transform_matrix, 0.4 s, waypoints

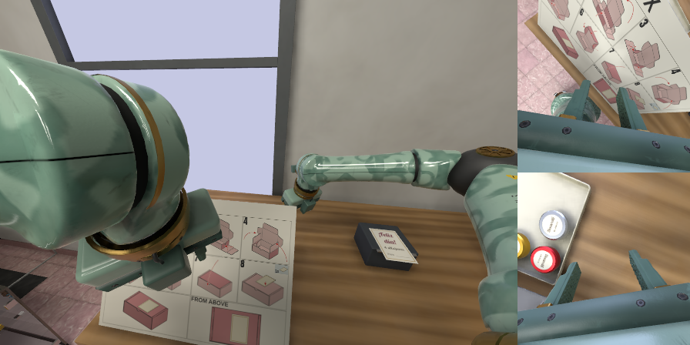R 530 -369 97, 32 -5 -94, -5 -100 3, 72. L 374 -26 262, 39 -8 -92, 1 -100 9, 40. Base. Camera 176 -44 484, 79 -42 -44, -47 -88 0
right matrix: 0.945 -0.048 0.324 0.530 -0.034 -0.998 -0.047 -0.369 0.326 0.033 -0.945 0.097; gripper: 0.072
left matrix: 0.921 0.013 0.390 0.374 0.049 -0.995 -0.082 -0.026 0.387 0.095 -0.917 0.262; gripper: 0.040
base: 0.000 0.000 0.000

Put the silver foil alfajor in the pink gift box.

right matrix: 0.927 0.045 0.372 0.601 0.044 -0.999 0.011 -0.288 0.372 0.006 -0.928 0.083
left matrix: 0.921 0.013 0.389 0.374 0.049 -0.995 -0.084 -0.026 0.386 0.096 -0.917 0.262
